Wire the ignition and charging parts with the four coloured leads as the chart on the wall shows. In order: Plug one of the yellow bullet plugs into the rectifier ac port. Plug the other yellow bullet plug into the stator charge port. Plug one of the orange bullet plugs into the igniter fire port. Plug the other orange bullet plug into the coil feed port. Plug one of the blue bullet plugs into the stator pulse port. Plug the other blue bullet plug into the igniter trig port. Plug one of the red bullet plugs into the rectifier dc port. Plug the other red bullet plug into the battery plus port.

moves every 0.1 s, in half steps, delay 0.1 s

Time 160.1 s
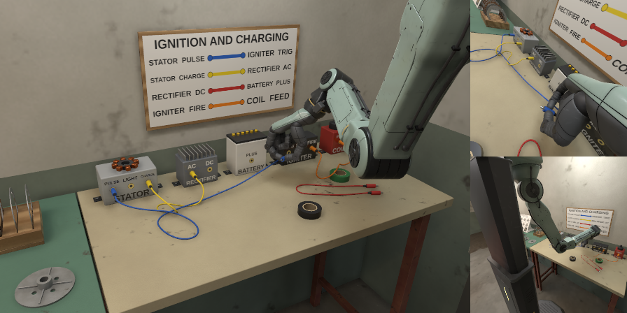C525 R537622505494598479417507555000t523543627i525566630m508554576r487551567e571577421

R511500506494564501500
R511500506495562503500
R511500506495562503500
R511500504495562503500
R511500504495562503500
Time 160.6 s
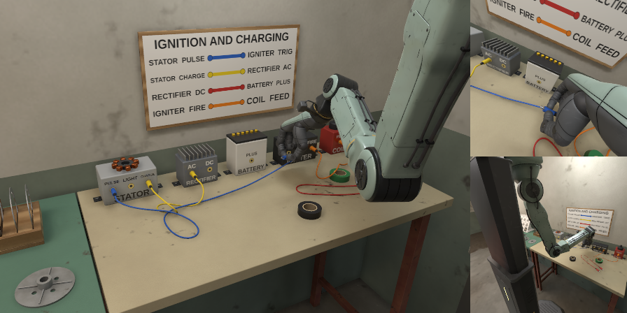C525 R540622507479596482463510592000t523543627i525566630m508554576r487552567e571582408

R509502504497562504500
R509502506497564505500
R509500506497562505500
R509500504499562506500
R509500506499562506500
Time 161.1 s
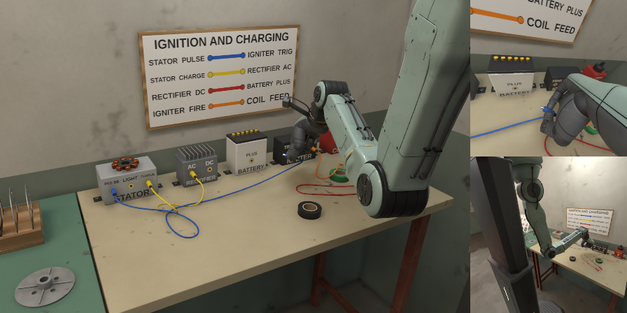C525 R543622509467594495521513597000t523543627i525566630m508554576r487552567e570584399

R511504506499562506500
R516506511501564504500
R525512519501564504500
R531516527501562506500
R535522531501558506500
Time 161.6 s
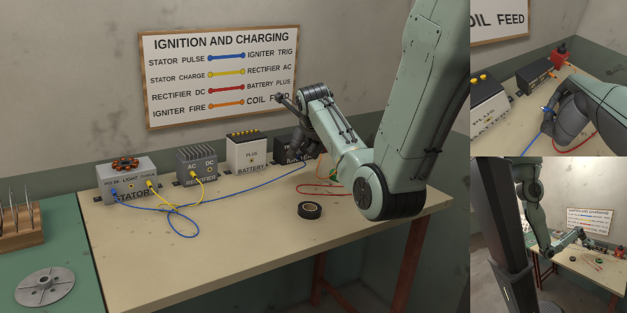C525 R548623514465592517572515568000t523543627i525566630m508554576r487552567e568584398

R532522533504550503500
R523520527502540500500
R513514519502528502500
R504506509502514500500
R501502504500506500500
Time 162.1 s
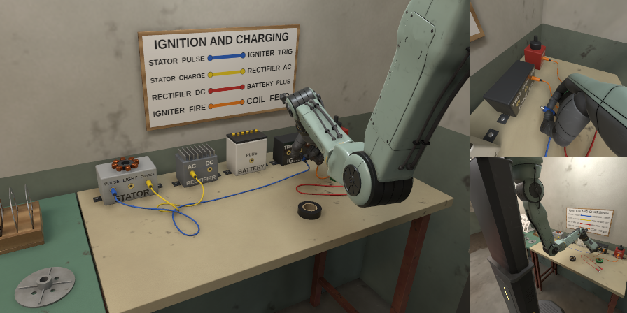C525 R554629522471591531592517536000t523543627i525566630m508554576r487552567e566582406

hold
hold
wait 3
R498500502498498500500
R497502505495498497500
R495504517487496495500
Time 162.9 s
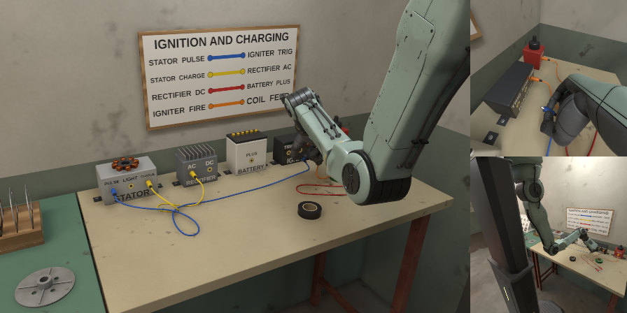C525 R554629522471591530592517535000t523543627i525566630m508554576r487552567e565582407

R488506528477492491500
R485510536472488488500t503522488i506477482
R484510540470488488500
R485506534475492491500
R489502526485494495500
